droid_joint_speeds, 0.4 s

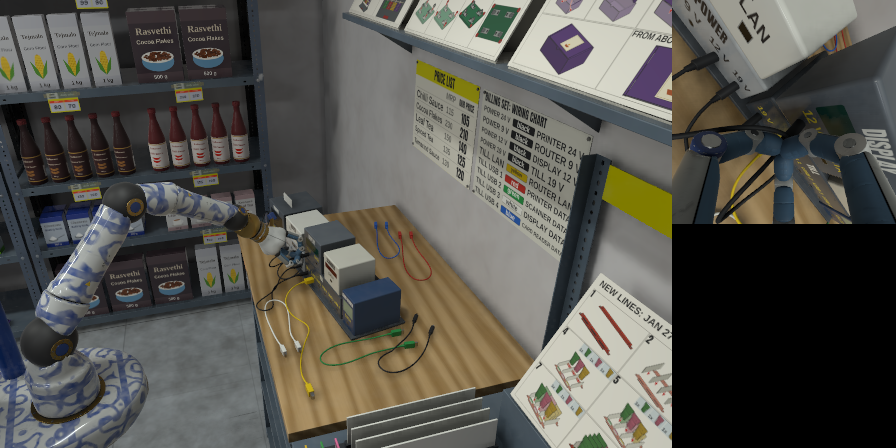R joints -27 39 -6 85 -47 19 125, 725 207 956, 72 -1 -69, 33 -87 36, 0, tips 0 -10 134, 4 2 131, -9 5 134. Torso joints 477. Base. Camera 238 -1099 1790, 38 80 -46, 90 -43 -2

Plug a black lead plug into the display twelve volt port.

[-0.09, -0.08, -0.09, 0.14, -0.05, -0.05, 0.10, 0.89, 0.000, -0.059, 0.027, 0.068, 0.040, 0.037, -0.067, 0.039, 0.040, 0.000, 0.001, 0.000, -0.001]
